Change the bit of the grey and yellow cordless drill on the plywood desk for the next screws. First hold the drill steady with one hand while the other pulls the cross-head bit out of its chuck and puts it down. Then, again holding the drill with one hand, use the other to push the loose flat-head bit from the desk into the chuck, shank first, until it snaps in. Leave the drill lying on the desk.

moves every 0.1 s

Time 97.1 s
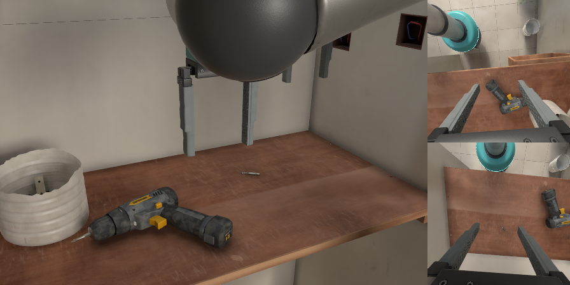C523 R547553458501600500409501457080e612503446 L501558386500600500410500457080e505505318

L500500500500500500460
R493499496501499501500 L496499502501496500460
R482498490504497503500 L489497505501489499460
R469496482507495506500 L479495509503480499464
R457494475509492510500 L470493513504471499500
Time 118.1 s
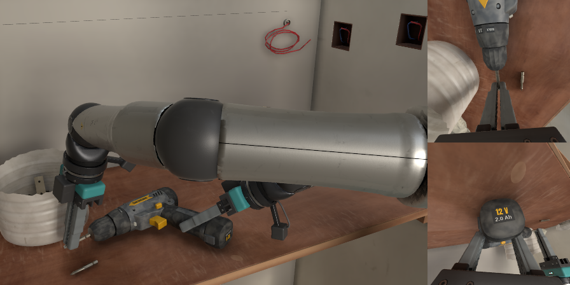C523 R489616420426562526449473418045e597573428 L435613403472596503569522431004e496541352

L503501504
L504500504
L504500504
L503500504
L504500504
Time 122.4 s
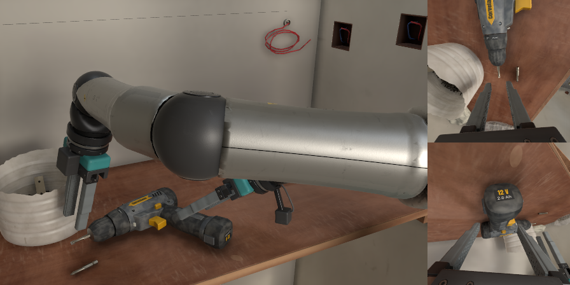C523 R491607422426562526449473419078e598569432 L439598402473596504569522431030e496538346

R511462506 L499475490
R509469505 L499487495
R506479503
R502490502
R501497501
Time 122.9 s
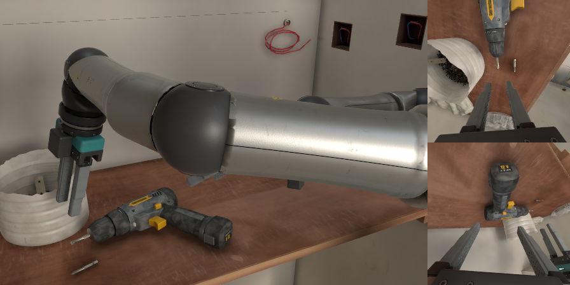C523 R495593424426562526449473419078e600562437 L438591399473596503569522431030e496535344

hold
hold
hold
hold
hold
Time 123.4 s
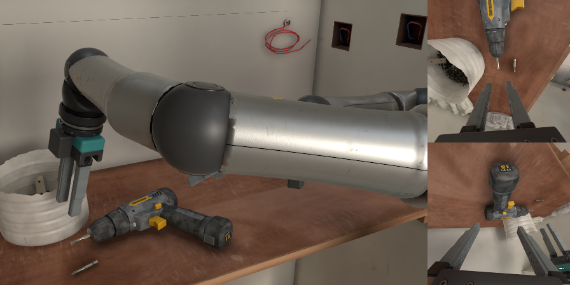C523 R495593424426562526449473419078e600562437 L438591399473596503569522431030e496535344

hold
hold
hold
hold
hold
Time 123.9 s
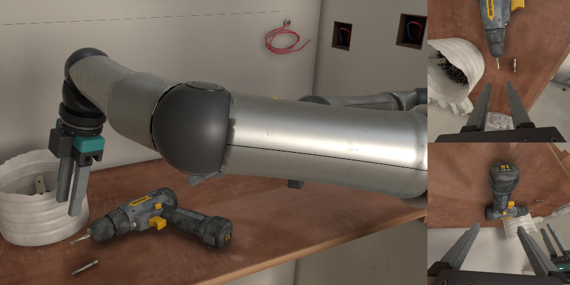C523 R495593424426562526449473419078e600562437 L438591399473596503569522431030e496535344

done
